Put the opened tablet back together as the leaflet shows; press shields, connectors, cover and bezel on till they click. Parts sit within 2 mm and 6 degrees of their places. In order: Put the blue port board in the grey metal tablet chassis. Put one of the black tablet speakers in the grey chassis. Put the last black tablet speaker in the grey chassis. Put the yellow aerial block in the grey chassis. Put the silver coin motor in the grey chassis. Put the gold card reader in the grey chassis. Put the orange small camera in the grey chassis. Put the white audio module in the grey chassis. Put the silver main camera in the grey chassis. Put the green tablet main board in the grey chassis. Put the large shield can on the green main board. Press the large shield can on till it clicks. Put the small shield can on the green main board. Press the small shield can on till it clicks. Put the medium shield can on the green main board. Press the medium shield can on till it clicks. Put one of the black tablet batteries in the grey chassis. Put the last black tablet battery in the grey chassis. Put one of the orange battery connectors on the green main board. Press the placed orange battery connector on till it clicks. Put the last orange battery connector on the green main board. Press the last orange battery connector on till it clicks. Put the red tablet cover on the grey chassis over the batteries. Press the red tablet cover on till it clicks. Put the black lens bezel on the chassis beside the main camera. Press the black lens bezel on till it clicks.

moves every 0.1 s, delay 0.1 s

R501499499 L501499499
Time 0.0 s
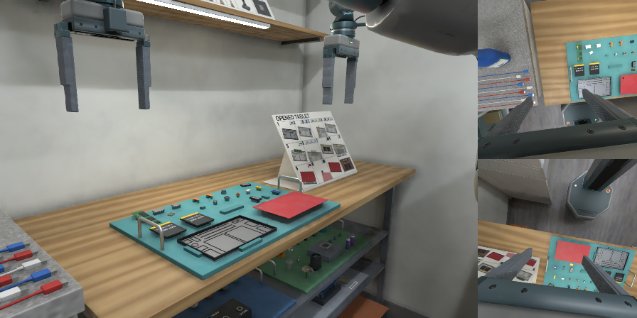C511 R572509484500600500434500425128e653417476 L443510401500600500566500575128e456453317

B504502500
B513506500
B526513500
B537518499
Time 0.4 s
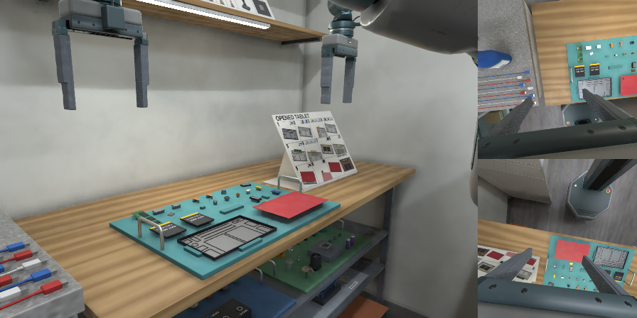C511 R569509484500600500434500425128e651417477 L440509402500600500566500575128e453453318

B543521499
B545522500
B543522500
B536518499
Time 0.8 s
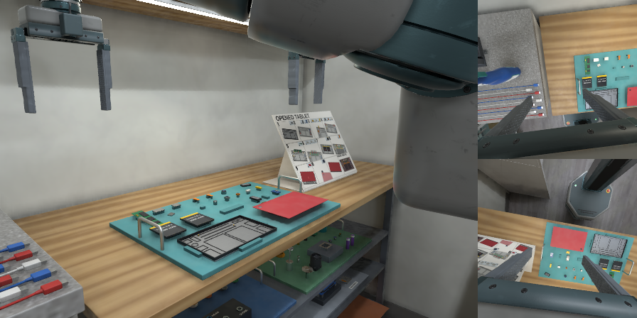C511 R547510490501600500434500425128e632417482 L418511408500600500566500575128e435454324

B526512499
B513506500
hold
hold
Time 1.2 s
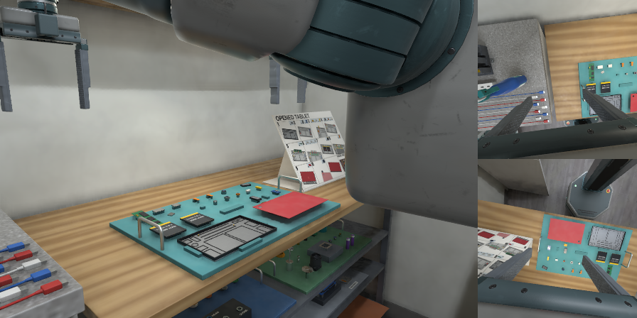C511 R538509493501600500434500425128e621417485 L409510411501600500566500575128e422453326

hold
hold
hold
hold
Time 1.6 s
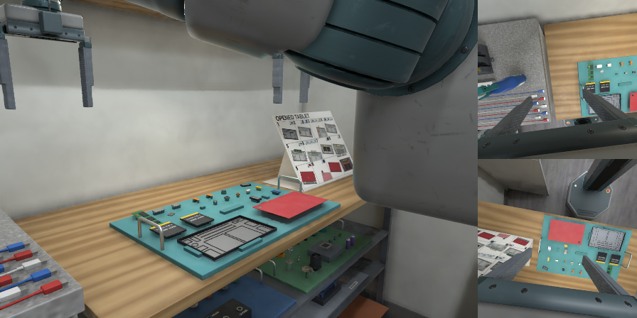C511 R539509493500600500434500425128e621417485 L410510410500600500566500575128e423453327

hold
hold
hold
hold
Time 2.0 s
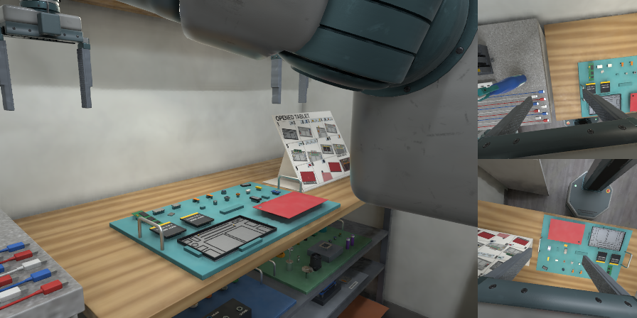C511 R539509492500600500434500425128e620417485 L410510410500600500566500575128e422453327

hold
hold
hold
hold
hold
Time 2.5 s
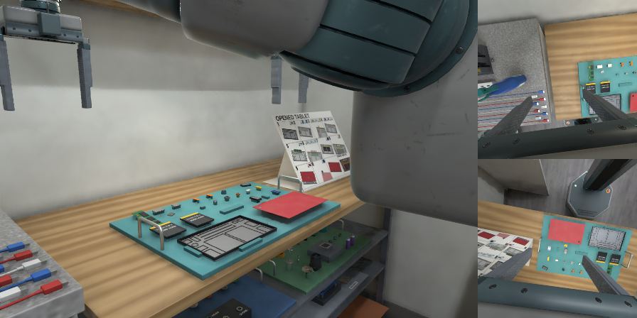C511 R539509493500600500434500425128e620417485 L410510410500600500566500575128e423453327

hold
R501499498
R501498498
hold
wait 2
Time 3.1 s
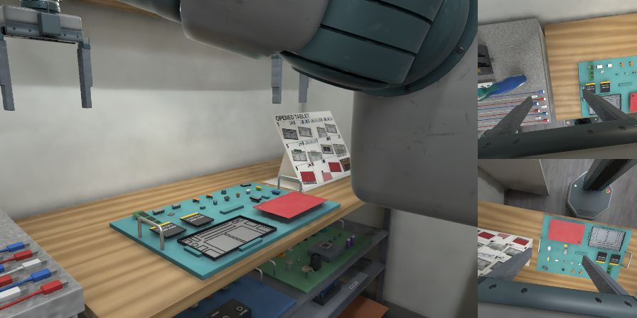C511 R539509492500600500434500425128e620417485 L410510410500600500566500575128e423453327

R501499499
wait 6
R502499500
R503497501
R506496503
R508494504501500501500
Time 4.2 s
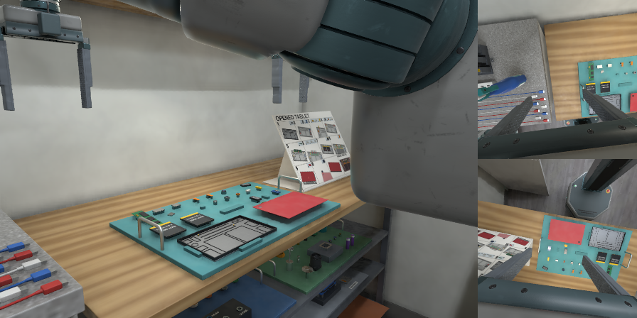C511 R539509493500600500434500425128e621417485 L410510410500600500566500575128e423453327

R511493506e510500497
R514491508502499501500e513499496
R516490510502499501500e516500496
R518489511502499502500e519501496
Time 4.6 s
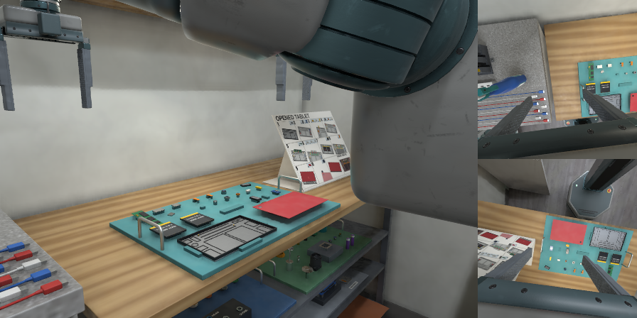C511 R542507495499600501434500425128e625417484 L410510410500600500566500575128e423454327

R521489512501499502500e522503495
R523488512501498502500e524504494
R525488512501498502500e526505494
R527488512502498502500e527506494
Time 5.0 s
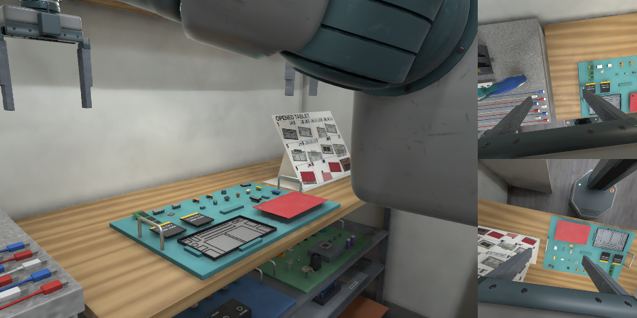C511 R549503499496600502436499424128e634418482 L410510410500600500566500575128e423454327

R528489512502498502500e529508493
R530490511501497503500e530511493
R530491510501497503500e532513493
R531492510501496503500e532515493
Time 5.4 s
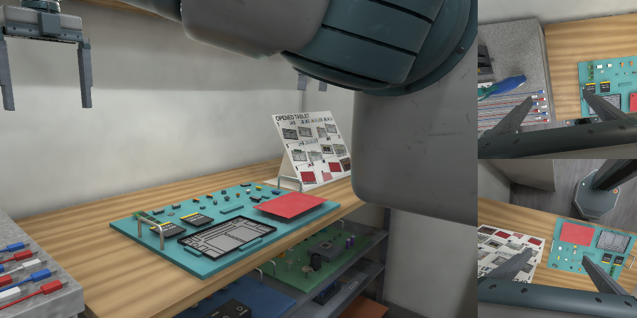C511 R558500504493600503438498422128e645421479 L410510410500600500566500575128e423454327

R531494509501496503500e531518494
R531495507500495504500e531521494
R529497506500494504500e530523495
R528500504499493504500e529526496
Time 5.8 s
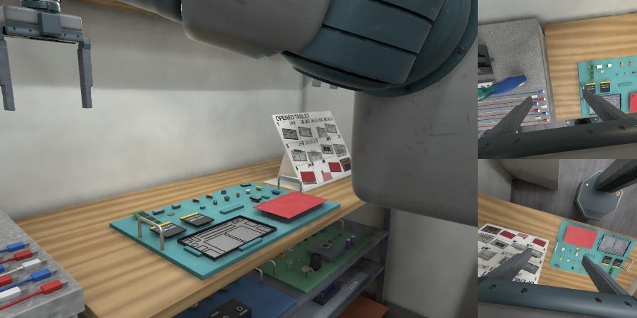C511 R570497507487599503443495418128e661430476 L410510411500600500566500575128e423454327

R526502503499492504500e527529498
R524504502499491504500e525530499
R520505501500490505500e522532500
R517508499500489505500
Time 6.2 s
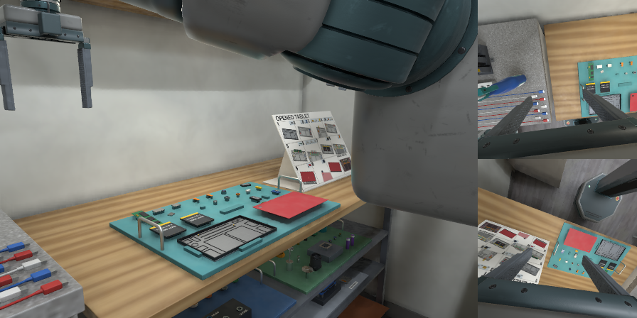C511 R578498509482598501450492414128e668439475 L410510411500600500566500575128e423454327

R514510498499488505500
R511512498499487505500
R507517500499486505500e508539509
R502524502499486504500e504543513
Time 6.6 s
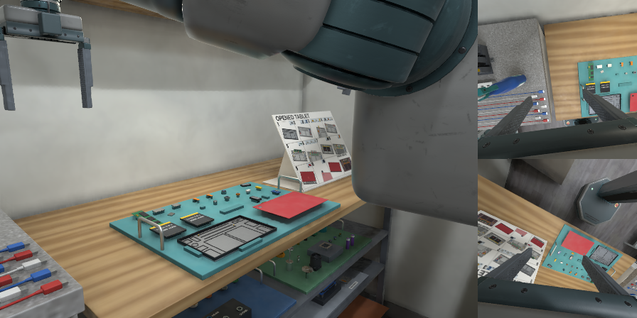C511 R583501509475597497463488408128e675451476 L410510411500600500566500575128e423454327

R497532504499487504500e497548518
R491539506498487503500e492549521
R486543506498486502500e486550524
R480544504499485502500e480549527
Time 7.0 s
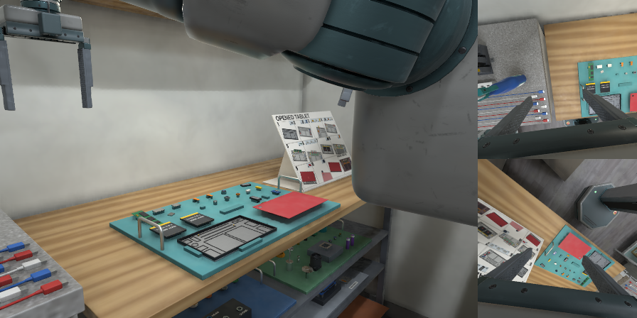C511 R582512511471595491479485403128e676466480 L410510411500600500566500575128e423454327

R475543501500484501500e476546526
R471540499501483501500e471541526
R468537498501482500500e467536526 Le500502502
R466534497502482500500e464531526
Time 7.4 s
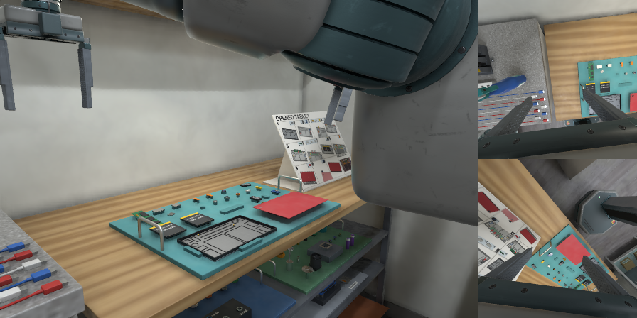C511 R574527512471595484498483401128e669481488 L410510411500600500566500575128e422454327

R464530496503481499500e460526526
R462527495504480499500e458520525
R463523495505481498500e458514523
R465519495505481498500e458509521
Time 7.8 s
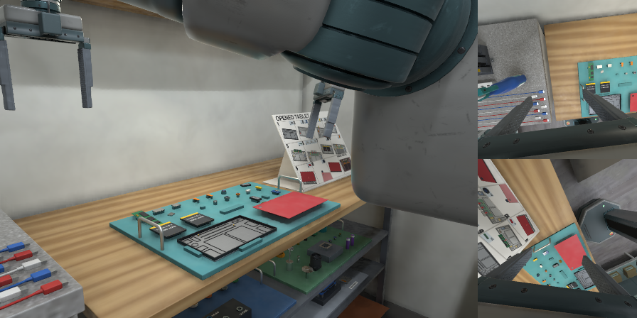C511 R563538512476595480520485403128e657490496 L410510411500600500566500575128e422454327

R467516495506482497500e459506519
R468513495507482497500e460504517
R470511496507483497500e459499516
R472508497507484497500e461497514
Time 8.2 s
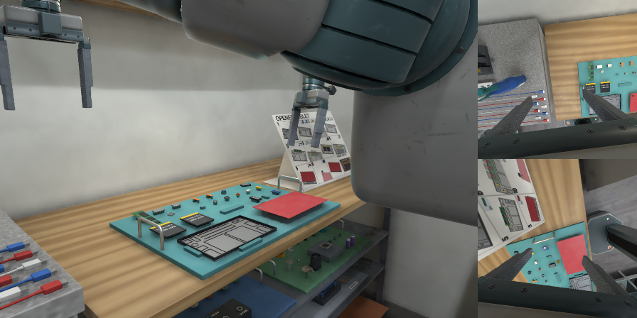C511 R549545510484597482543491410128e641492504 L410510411500600500566500575128e422454327

R475506498507485496500e465495512
R477504499508486496500e465492511
R479502499507486496500e469491509
R482501500507488497500e472491507
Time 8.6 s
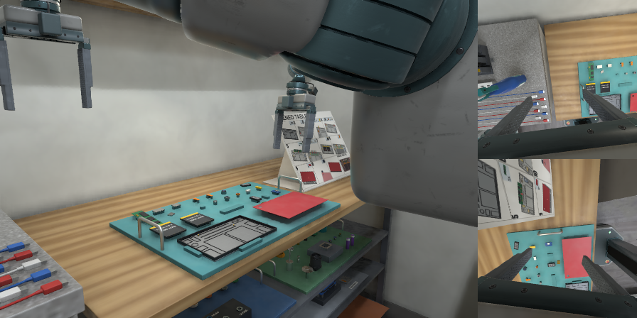C511 R541548510492599488558495419128e629490508 L410510411500600500566500575128e423454327

R484499501506489497500e474490506
R487500501506490497500e477490505
R489499501506492497500e478490505
R491498501505493497500e481491503
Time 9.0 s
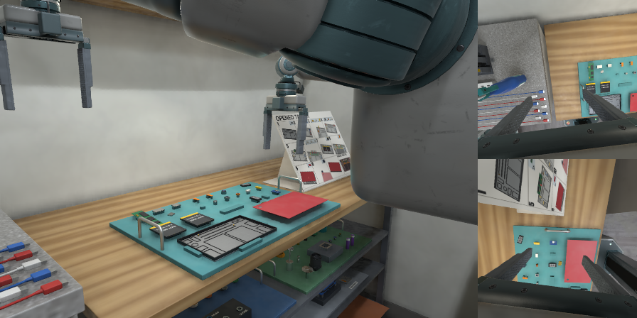C511 R536548511496600494567498426128e623487509 L410510410500600500566500575128e422454327

R492497501504494498500
R494497501503495498500
hold
R498499499
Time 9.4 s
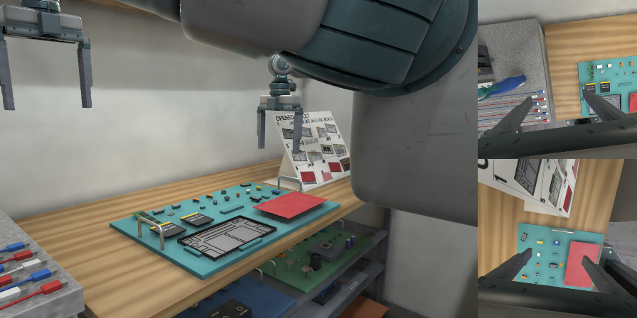C511 R533548511499600499573499432128e618485510 L410510410500600500566500575128e422454327

R499499499501499500500
hold
hold
R501509499500500500460 L505494487
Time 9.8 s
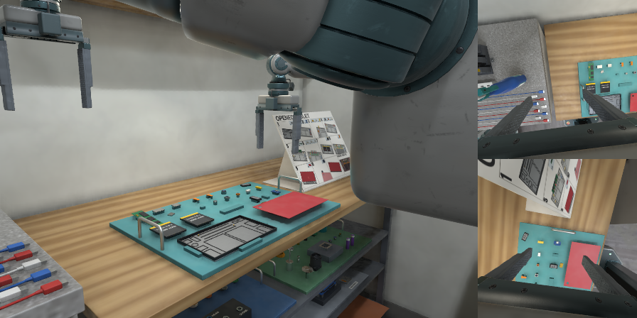C511 R532548511500600500574500433128e617485510 L410510410500600500566500575128e422454327

R501522499500500500460 L510489474
R501539499500500500460e498514500 L518485455
R500550498500500500460e496517500 L524484440
R501558498501500500460 L529486430
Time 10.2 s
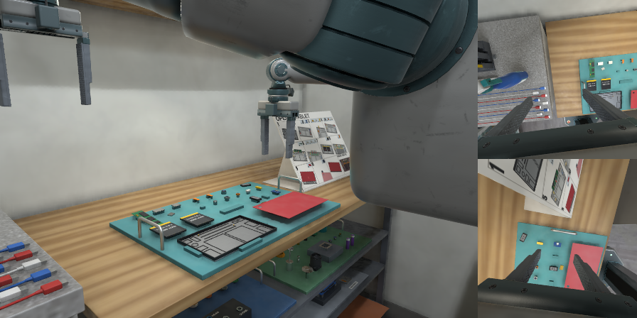C511 R532554512500600499574500433084e617487510 L412507404500600500566500575128e422453319

R500559498501500500482 L530488426e505501432
R500549499 L531491425e508504432
R500536499 L531493425e511507433
R500524500 L531495425e513512434
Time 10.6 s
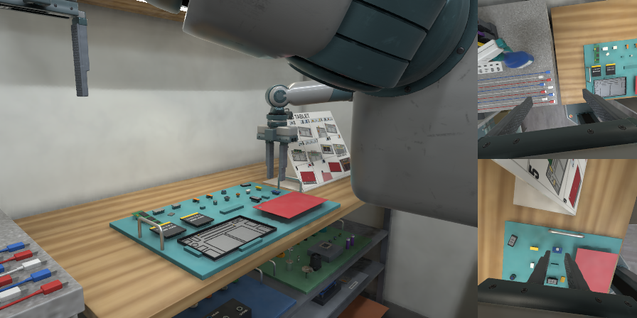C511 R532575511501600500574499433036e616495510 L423503377499600501566500575128e424453290

R501519499500500501500 L530498427e515516437
R501513499 L524502441e514515450
R501508499 L517504459
R500503500 L510504478
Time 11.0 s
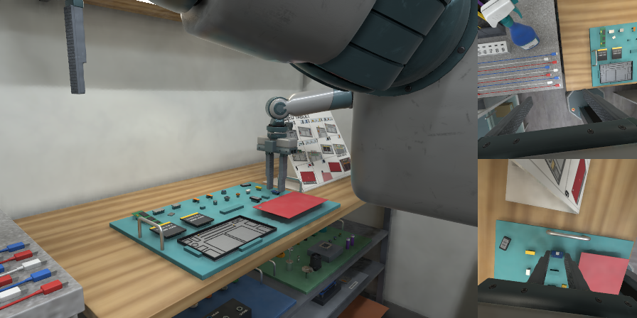C511 R532582511500600500574500433036e616497509 L432502356499600501566500575128e429457273

hold
hold
hold
R501499499
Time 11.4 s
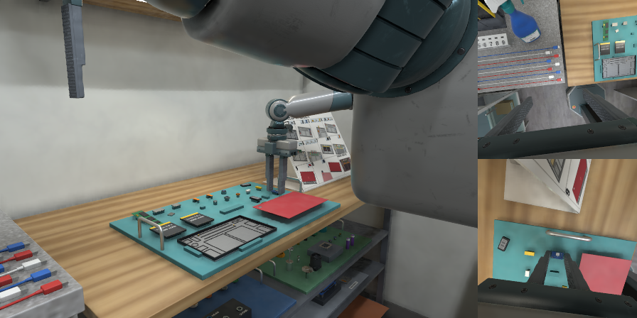C511 R532583511500600500574500433036e616498509 L434504351500600500566500575128e430459269

hold
hold
L501499499
hold
L502498498
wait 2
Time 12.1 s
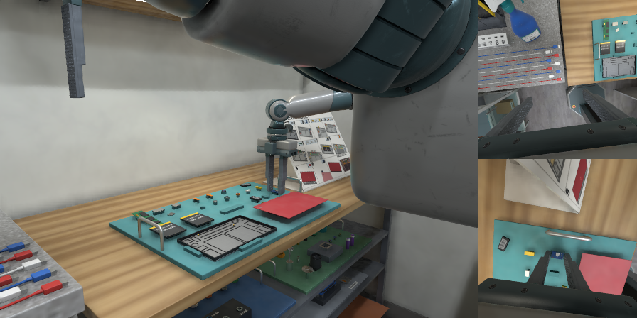C511 R532583511500600500574500433036e616498509 L434503350500600500566500575128e430459269

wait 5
R501499500500500500492
hold
hold
hold
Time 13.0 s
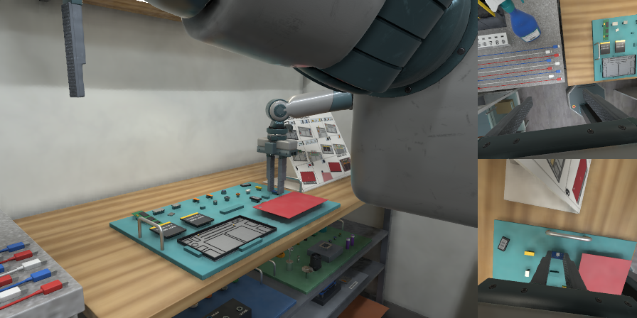C511 R532583511500600500574500433030e616498509 L434503350500600500566500575128e430459269

R501498499
R501495499
R499491494
R496486486
R490483471
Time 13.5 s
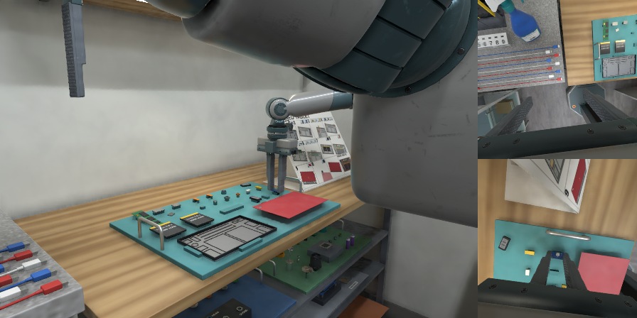C511 R532581511500600500574500433030e616497509 L434503350500600500566500575128e430459269

R484482454500501500500
R480485441
R478490434e466501502
R477494432e459502501
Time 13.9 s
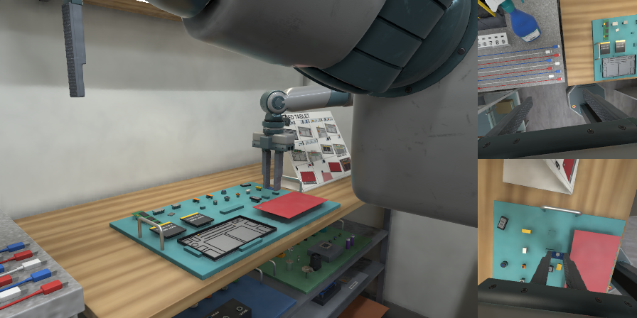C511 R525575492500600500573501432030e608497510 L434503350500600500566500575128e430459269

R477497431
R477499431
R478501431
R478504432 L501499500
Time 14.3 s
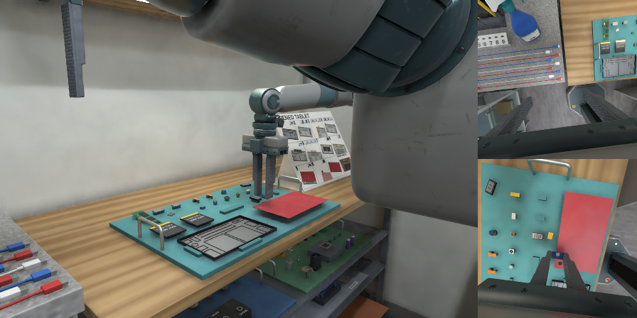C511 R518575472500600501573501432030e596498510 L434503350500600500566500575128e430459269

R478509433
R481513441
R486515457e460514487
R493514474
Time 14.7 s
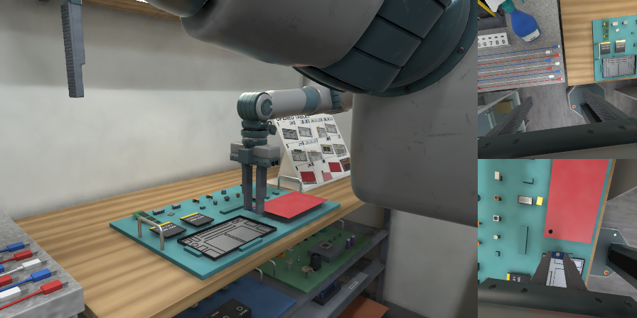C511 R511578450500600500573500432030e577504506 L434503350500600500566500575128e430459269

R498512488
R500509496
R501507500
R501504500
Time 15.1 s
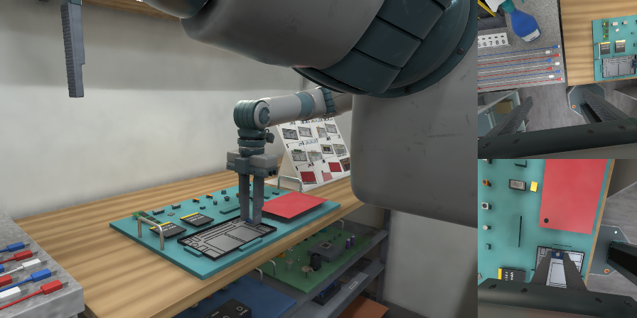C511 R509583446500600500573500432030e571507503 L434503350500600500566500575128e430459269

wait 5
R501500501
hold
hold
R502499500
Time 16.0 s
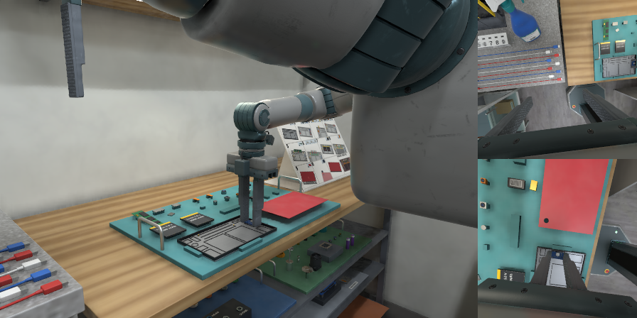C511 R509583446500600500573500432030e571508503 L434503350500600500566500575128e430459269

hold
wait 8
R501500500500500500503
hold
hold
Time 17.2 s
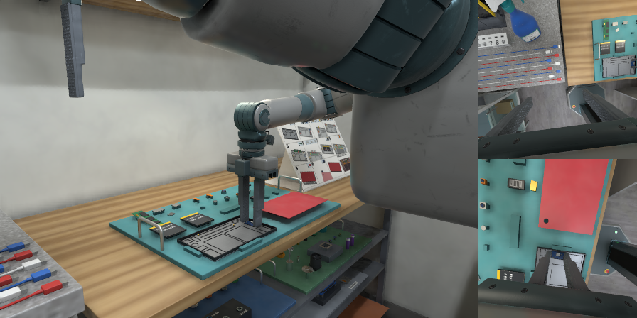C511 R509583446500600500573500432033e571508503 L434503350500600500566500575128e430459269

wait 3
R501494500
R501489502
R501483511500502500500
R501482525500503500491
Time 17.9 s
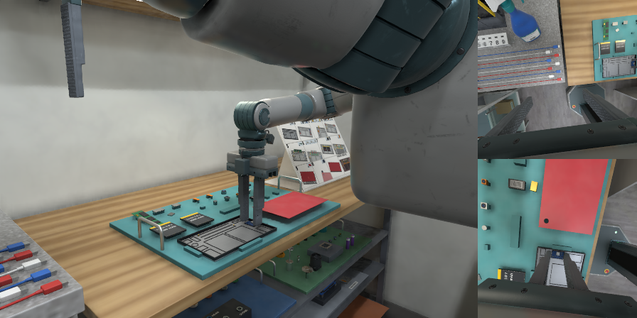C511 R509582446500600500573500432033e571507504 L434503350500600500566500575128e430459269

R501482546500505500500
R501484563500507500500
R500487575500508501500
R500491579500508501500
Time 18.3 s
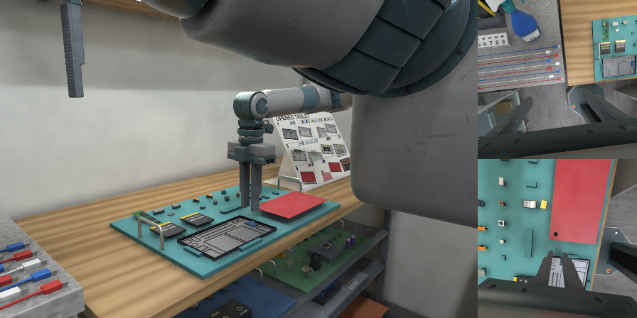C511 R509576462500600500569500427024e583501508 L434503350500600500566500575128e430459269

R500495580501508500500
R500498581501509500500e522492504
R500500581501509500500e517492503
R500502581501509501500
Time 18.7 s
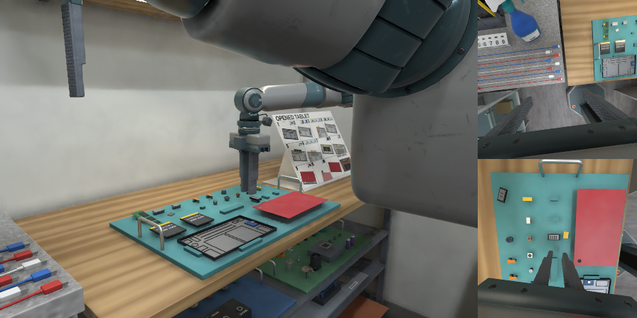C511 R509574486500600499562499422024e590499509 L434503350500600500566500575128e430459269

R500504581501508501500
R500506580501508500500
R500508580501508500500
R499511576501508500500
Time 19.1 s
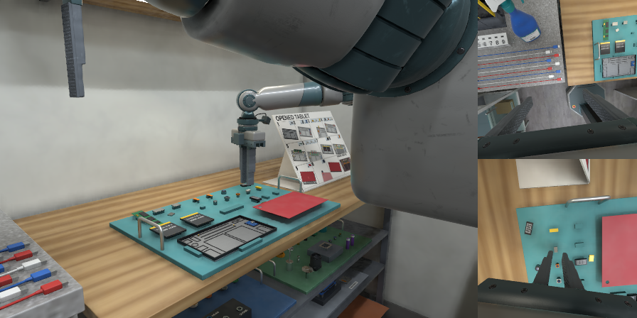C511 R508576514500600499554499416024e593497510 L434503350500600500566500575128e430459269

R500514558502507500500
R500516538
R500514518502502501500
R500510506
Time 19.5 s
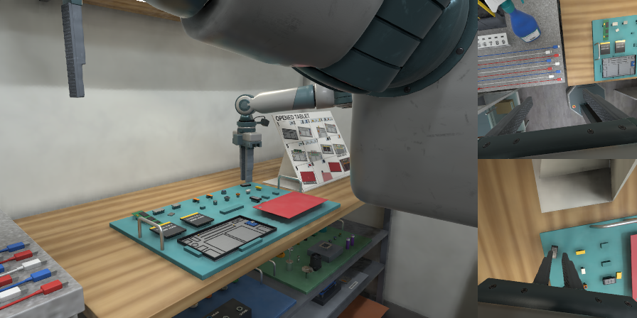C511 R508581536500600499547499412024e588500509 L434503350500600500566500575128e430459269

R500507501
R500504500
R500503499
hold
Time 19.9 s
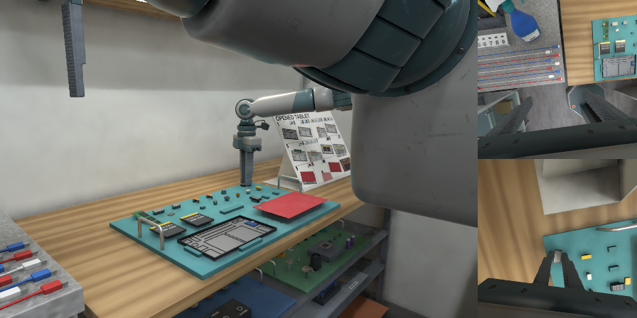C511 R508583537499600500547500412024e588501508 L434503350500600500566500575128e430459269

R501500499
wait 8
R500498499
hold
hold
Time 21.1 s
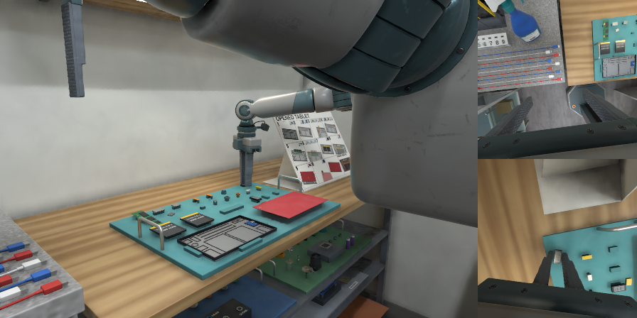C511 R508584537499600500547500412024e587502508 L434503350500600500566500575128e430459269

R501499499
hold
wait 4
R501499500500500500492
hold
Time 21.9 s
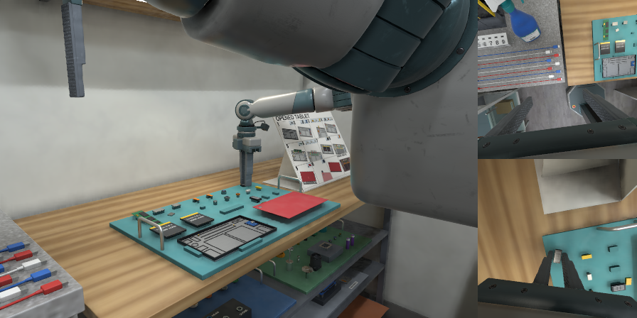C511 R508584537499600500547500412017e588502508 L434503350500600500566500575128e430459269

hold
hold
R501496499
R501491499e496493501
R500485493500502500500
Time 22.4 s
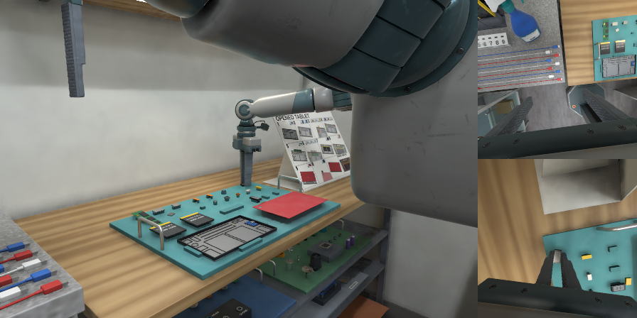C511 R508583537500600500547500412018e588501508 L434503350500600500566500575128e430459269

R498481483500505500500
R495480465500509500500
R492481446500514500500
R490484431500518500500
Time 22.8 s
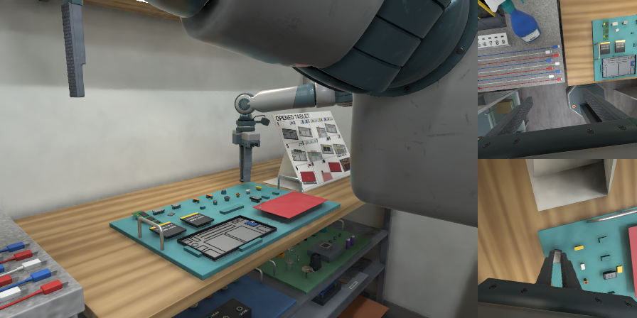C511 R507578530499600500540501409018e589498509 L434503350500600500566500575128e430459269

R490488423499520500500
R490492421499521500500e487501498
R490495420499521499500e481501497
R489496420499522499500e476502496
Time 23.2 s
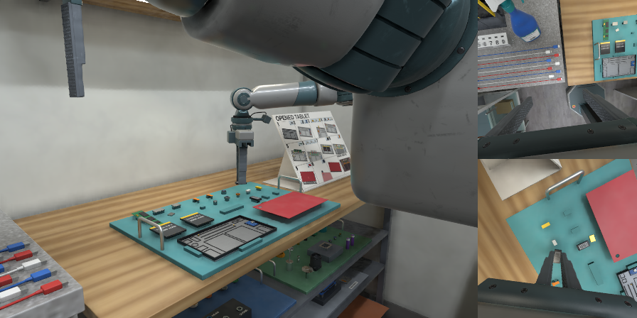C511 R503574505499600501518501402018e589498509 L434503350500600500566500575128e430459269

R489498420499522500500
R489499420499522500500
R489500419499521500500
R489500419499521500500
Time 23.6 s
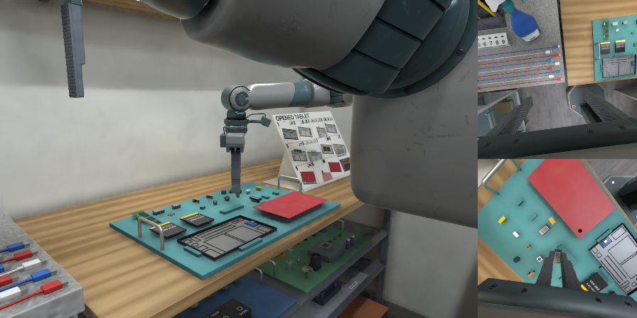C511 R499573478500600501492501400018e580499507 L434503350500600500566500575128e430459269

R489501420499521500500
R490502421499521500500e451512480
R490503421499521500500e449514476
R490503421499522500500e446514471
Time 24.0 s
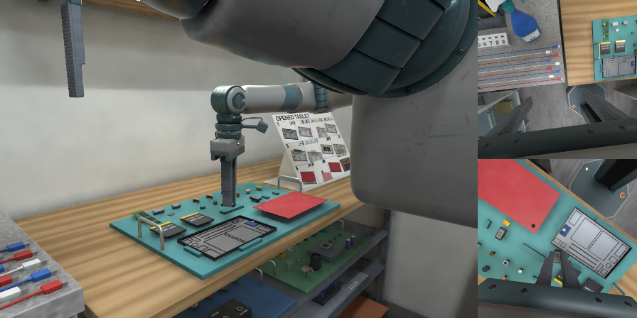C511 R494574447500600501465501406018e560504500 L434503350500600500566500575128e430459269

R489505421499522500500e445518466
R490507421499522500500e445518462
R490509421499521500500e446521457
R491510431499518500500
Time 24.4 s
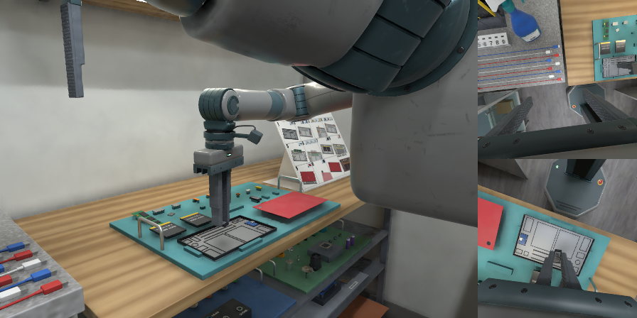C511 R491576424500600501445501417018e546509491 L434503350500600500566500575128e430459269

R494511448499514500500
R497511469499509501500
R500509486
R501508495
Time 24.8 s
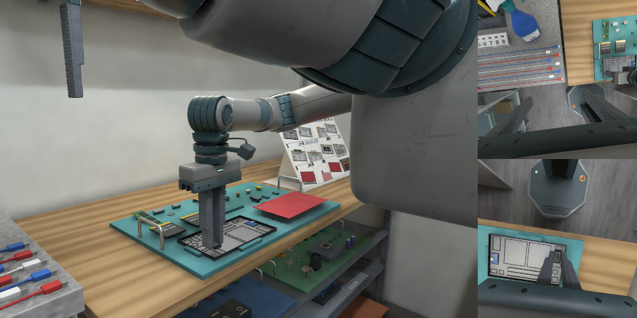C511 R488580407500600500432501427018e533515479 L434503350500600500566500575128e430459269

R501506499
hold
hold
hold
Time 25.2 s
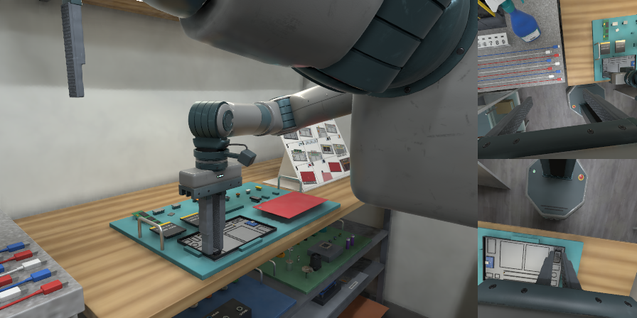C511 R488582406500600500432500427018e533517478 L434503350500600500566500575128e430459269

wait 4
R502500501
hold
hold
hold
